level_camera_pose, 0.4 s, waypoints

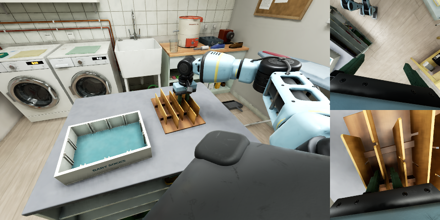R 99 425 554, 0 100 1, -95 0 -31, 28. L -434 178 -201, 0 100 0, -69 0 -72, 110. Base. Head -46 41. Camera 469, 0 65 76, 100 0 0
R525606388500600501405500469028 L392544200500600500431500428110 B500500500 E500500

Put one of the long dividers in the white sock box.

R525606388500600501405500469003
